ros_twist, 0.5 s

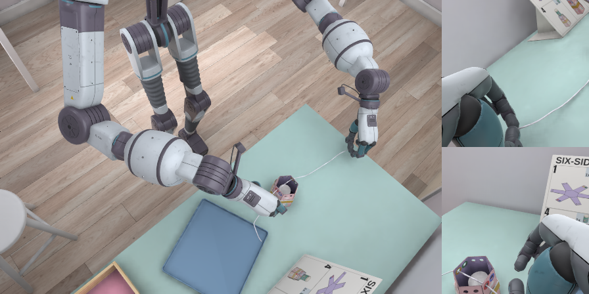R 708 -104 915, -3 49 -87, 99 15 5, 4, tips 24 40 133, 27 76 135, 9 54 93. L 730 281 829, 8 -21 -97, -88 44 -17, 0, tips 24 -49 134, 28 -64 136, 9 -56 78. Base. Camera 880 -490 1932, -34 32 -88, 60 80 6

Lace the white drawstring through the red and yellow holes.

right_twist: {linear: {x: 0.000, y: 0.000, z: 0.000}, angular: {x: 0.00, y: 0.00, z: 0.00}}
right_gripper: {position: 0.005}
right_thumb: {thumb_x: 0.000, thumb_y: 0.000, thumb_z: 0.000}
right_index: {index_x: 0.000, index_y: 0.000, index_z: 0.000}
right_middle: {middle_x: 0.000, middle_y: 0.000, middle_z: 0.000}
left_twist: {linear: {x: 0.038, y: 0.022, z: -0.009}, angular: {x: 0.26, y: -0.09, z: -0.64}}
left_gripper: {position: 0.000}
left_thumb: {thumb_x: 0.000, thumb_y: 0.000, thumb_z: 0.000}
left_index: {index_x: 0.000, index_y: 0.000, index_z: 0.000}
left_middle: {middle_x: 0.000, middle_y: 0.000, middle_z: 0.000}
cmd_vel: {linear: {x: 0.000, y: 0.000}, angular: {z: 0.000}}
